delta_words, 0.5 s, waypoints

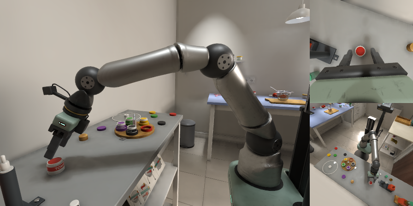R -287 216 398, -51 86 -4, -8 0 100, 58. Base. Camera 288, 0 21 98, 100 1 0

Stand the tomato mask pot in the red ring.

R left 6 down 8 near 7 tipaway 0 B500500500
